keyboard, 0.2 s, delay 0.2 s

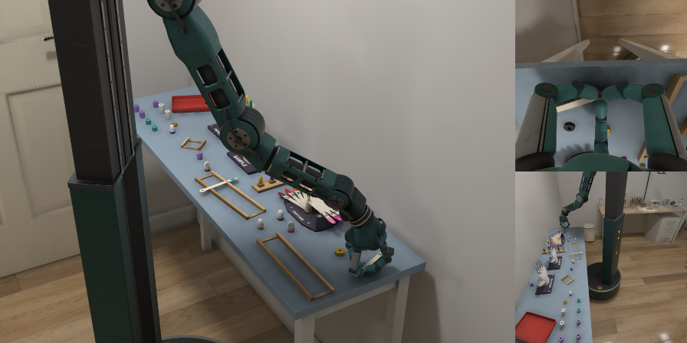R 252 1085 1359, 0 100 0, -100 0 5, 11, tips 0 -14 137, 10 6 136, -13 8 137. Base. Camera 1870, 0 50 86, 100 1 0

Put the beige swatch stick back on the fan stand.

> a4 r32 w11 q10 x2
